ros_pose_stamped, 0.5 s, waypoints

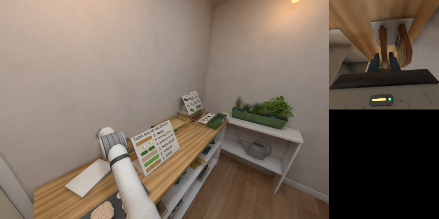R 748 -254 993, -1 -64 -77, 100 -1 0, 25. Base. Camera -13 81 1597, 63 -69 -35, -74 -67 0
pose: {position: {x: 0.7477, y: -0.2538, z: 0.9926}, orientation: {x: 0.667, y: 0.662, z: -0.243, w: 0.240}}
gripper: {position: 0.0251}
base: {forward: 0.0000, left: 0.0000, turn_left: 0.000}

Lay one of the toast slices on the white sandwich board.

pose: {position: {x: 0.7473, y: -0.2536, z: 0.9934}, orientation: {x: 0.667, y: 0.663, z: -0.243, w: 0.239}}
gripper: {position: 0.0191}
base: {forward: 0.0002, left: 0.0000, turn_left: 0.000}
